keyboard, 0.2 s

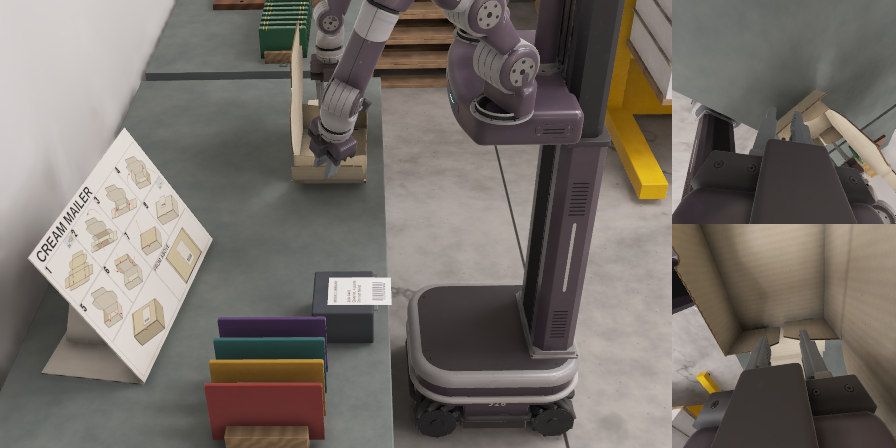R -41 1021 1937, 0 100 0, -100 0 2, 42. L -50 958 1539, -18 90 39, -60 -41 69, 23. Base. Camera 1103, -2 58 81, 100 3 0

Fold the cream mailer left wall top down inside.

R> z2 L> a1 f20 s7 i2 e19 j8 x5
